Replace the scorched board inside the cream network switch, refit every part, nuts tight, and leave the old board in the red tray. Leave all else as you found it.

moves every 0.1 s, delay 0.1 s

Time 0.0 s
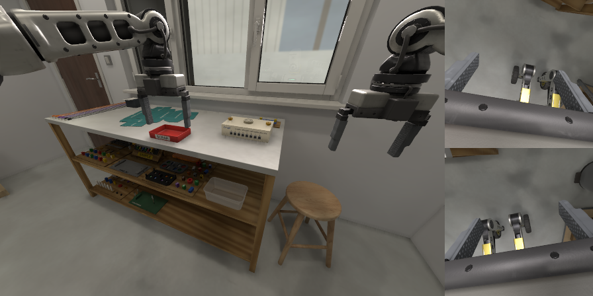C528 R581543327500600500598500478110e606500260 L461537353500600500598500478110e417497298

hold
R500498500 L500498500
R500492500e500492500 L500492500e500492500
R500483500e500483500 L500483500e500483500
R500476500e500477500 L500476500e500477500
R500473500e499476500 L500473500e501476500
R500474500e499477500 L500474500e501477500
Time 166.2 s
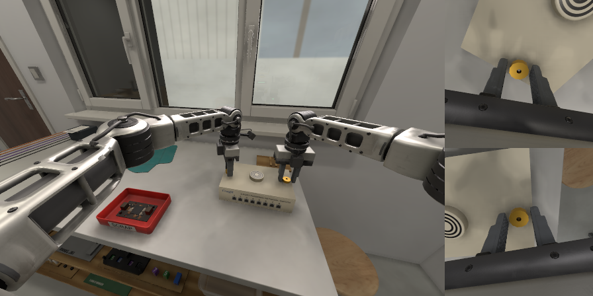C528 R558590355500600500599500489034e584531288 L506590367500600500514500401034e453533317

hold
R500500500500523500466 L501500500501523500466
R500500500500546500500 L500500500501547500500
R500500500500555500500 L500500500500557500500
R500500500500556500500 L500500500500557500500
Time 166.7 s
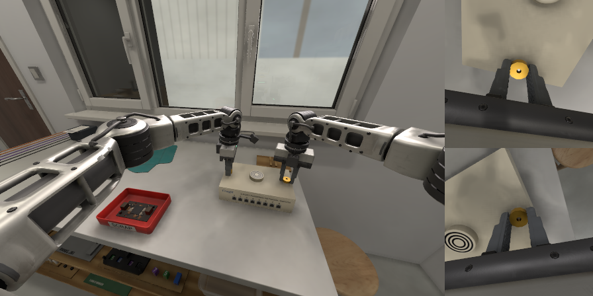C528 R558590355500600500581500441024e584530287 L506590367500600500461500408024e453533317

R500500500500556500500 L500500500500558500500
R500500500500556500500 L500500500500558500500
R500500500500556500500 L500500500500558500500
R500500500500556500500 L500500500500558500500
R500500500500557500500 L500500500500558500500
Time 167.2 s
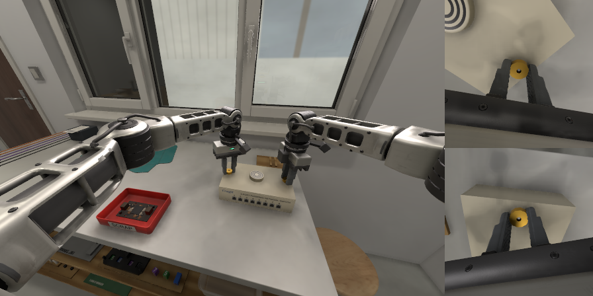C528 R558590355500600500491500400024e583530287 L506590367500600500401500488024e454534317

R500500500500557500500 L500500500500557500500
R500500500500556500500e498494500 L500500500500557500500
R500500500500556500500 L500500500500558500500
R500500500500556500500 L500500500500558500500
R500500500500556500500 L500499500500558500500
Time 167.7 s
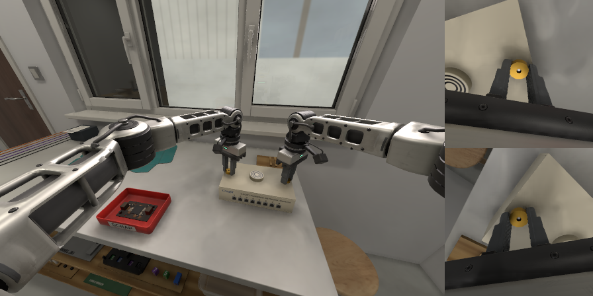C528 R558590355500600500410500456024e583527287 L506590367500600500440500580024e454535317

R500500500500556500500 L499499500500558499500
R500500500500557500500 L499499500500557499500
R500500500500557500500 L499499500500557500500
R500500500500556500500 L499499500500558500500
R500500500500556500500 L500499500500558500500
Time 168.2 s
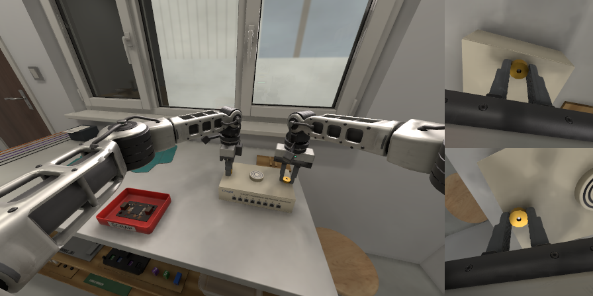C528 R557590355500600500416500554024e582526287 L506590367500600500540500592024e453535317

R500500500500556500500 L500499500501556500500
R500500500500556500500e497494500 L499499500501547500500
R500500500500555500500 L499499500500535500500
R500500500500547500500 L500499500500520500500
R501500500500536500500 L500499500500508500500
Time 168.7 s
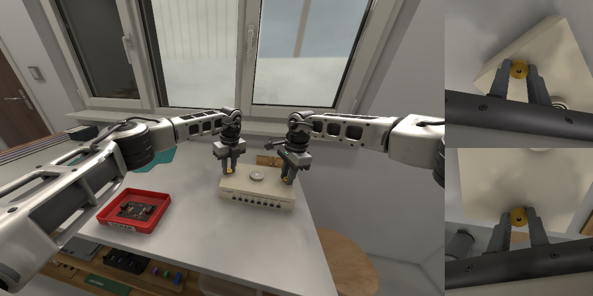C528 R557590355500600500495500600024e581524287 L506590366500600500591500542024e453535317

R501500500500522500500
hold
hold
hold
L500499500500514500500
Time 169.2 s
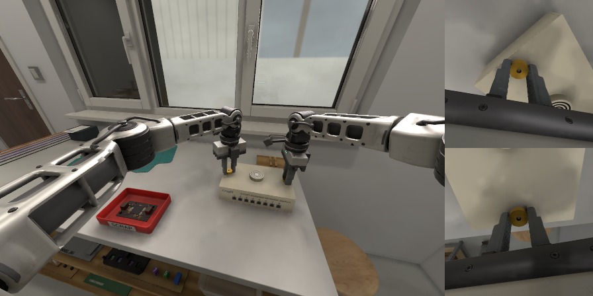C528 R558590355500600500513500599025e581524287 L506590366500600500591500540024e454535317

L500499500500526500500
L500499500500521500500
hold
hold
hold
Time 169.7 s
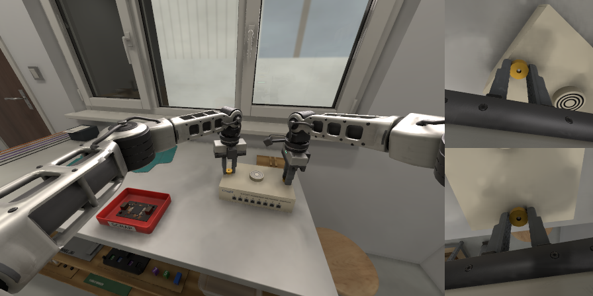C528 R558590355500600500513500599025e581524287 L506590366500600500598500518024e454535317

hold
hold
L500498500
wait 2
R500500500500501500511 L500498500500501500511
hold
L500499500500501500500
hold
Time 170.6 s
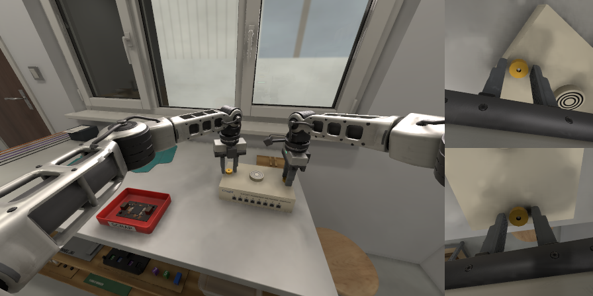C528 R558590355500600500514500599036e581524287 L506589367500600500599500517035e454535317

R499496500 L500497500
R499489500 L500490500
R501479497 L497480498
R505471492 L492471494
R510468483 L483468489
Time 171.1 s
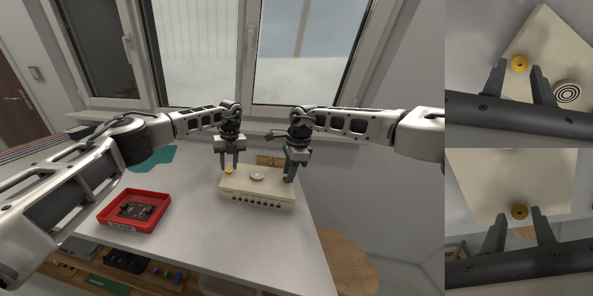C528 R558582353500600500514500599036e583519286 L505582366500600500599500517035e451531317

R515472473 L474472483
R519476467 L468476479
R520477465500500500500 L466477478e457487493
R517481469 L470481480
R513487477 L479487485
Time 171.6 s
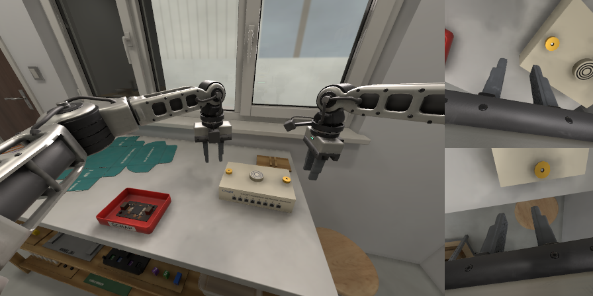C528 R568569338500600501514499599036e599509273 L490569355500600501599500517035e431525315

R507493487 L488493492
R503497495
hold
hold
hold
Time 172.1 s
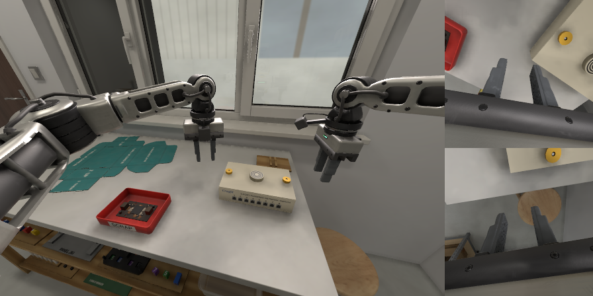C528 R569567334500600500514500599036e602507270 L487567353500600500599500517035e428524313

L500500500
hold
L500501500
hold
hold
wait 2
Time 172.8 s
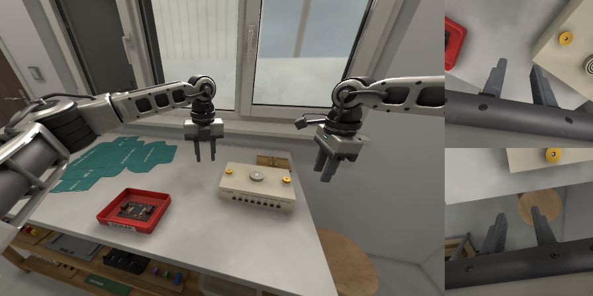C528 R569567334500600500514500599036e602507270 L487567353500600500599500517035e428524313

hold
hold
hold
hold
hold
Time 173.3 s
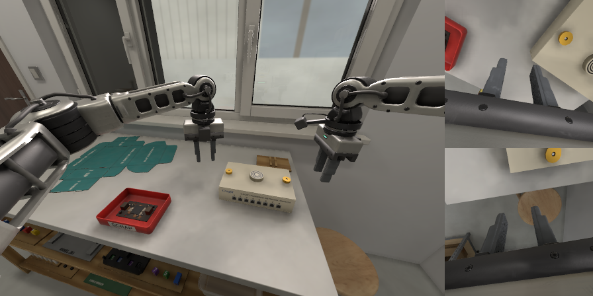C528 R569567334500600500514500599036e602507270 L487567353500600500599500517035e428524313

done
